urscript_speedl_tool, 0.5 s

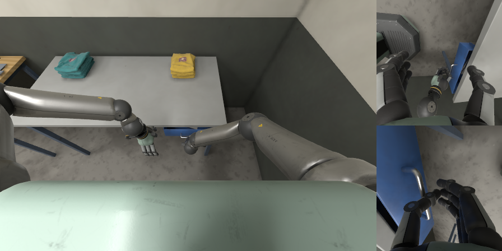R 17 892 376, 1 87 50, -1 50 -87, 0, tips 0 -5 144, 23 4 145, 0 9 147, -23 3 146. L -186 684 289, 11 98 14, 0 -14 99, 120, tips 0 70 145, 23 -68 146, 0 -68 147, -23 -68 147. Base. Head 0 60. Camera 1584, 0 87 50, 100 0 0

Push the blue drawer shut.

speedl(in_tool([0.000, -0.014, 0.007, 0.00, 0.00, 0.00]), a=5) # right
rq_move(255) # right
set_thumb([0.000, 0.000, 0.000]) # right
set_index([0.000, 0.000, 0.000]) # right
set_middle([0.000, 0.000, 0.000]) # right
set_ring([0.000, 0.000, 0.000]) # right
speedl(in_tool([0.000, 0.000, 0.000, 0.00, 0.00, 0.00]), a=5) # left
rq_move(13) # left
set_thumb([0.000, 0.000, 0.000]) # left
set_index([0.000, 0.000, 0.000]) # left
set_middle([0.000, 0.000, 0.000]) # left
set_ring([0.000, 0.000, 0.000]) # left
set_base([0.000, 0.000, 0.000])
set_head([0.00, 0.00])
